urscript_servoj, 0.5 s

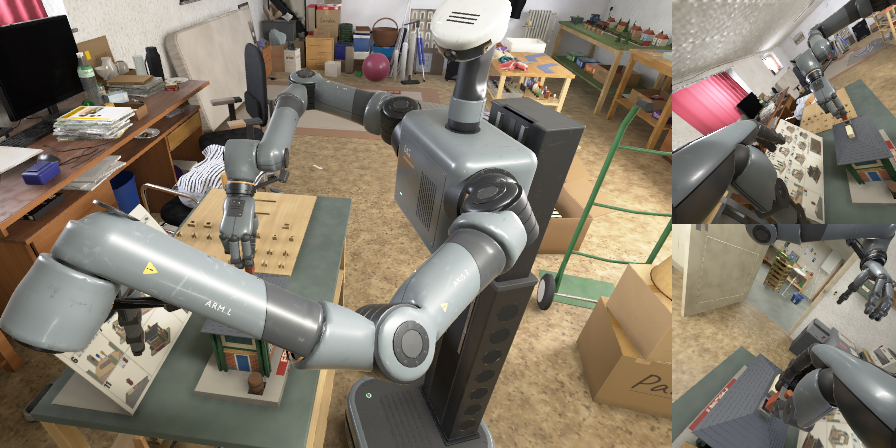R joints 79 68 -76 124 93 -43 2, 498 -20 270, -2 3 -100, 33 94 2, 11, tips 16 34 123, 25 61 124, 6 61 124, -13 42 57. L joints 63 46 -13 67 101 -98 -52, 657 225 403, 4 -26 -96, -12 96 -26, 96, tips 17 13 122, 29 -106 123, 6 -107 125, -18 -107 121. Torso joints 698. Base. Camera 475 682 829, -20 -80 -57, -97 23 1
servoj([1.3823, 1.1900, -1.3286, 2.1675, 1.6285, -0.7583, 0.0347]) # right
rq_move(227) # right
set_thumb([0.016, 0.034, 0.123]) # right
set_index([0.025, 0.061, 0.124]) # right
set_middle([0.006, 0.061, 0.124]) # right
set_ring([-0.013, 0.042, 0.057]) # right
servoj([1.0912, 0.8051, -0.2215, 1.1644, 1.7589, -1.7090, -0.9094]) # left
rq_move(0) # left
set_thumb([0.017, 0.013, 0.122]) # left
set_index([0.029, -0.106, 0.123]) # left
set_middle([0.006, -0.107, 0.125]) # left
set_ring([-0.018, -0.107, 0.121]) # left
set_torso([0.698])
set_base([0.000, 0.000, 0.0000])

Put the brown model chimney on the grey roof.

servoj([1.3796, 1.1817, -1.3314, 2.1648, 1.6144, -0.7504, 0.0430]) # right
rq_move(255) # right
set_thumb([0.018, 0.050, 0.118]) # right
set_index([0.024, 0.053, 0.122]) # right
set_middle([0.006, 0.053, 0.121]) # right
set_ring([-0.013, 0.041, 0.057]) # right
set_base([0.000, 0.000, -0.0004])
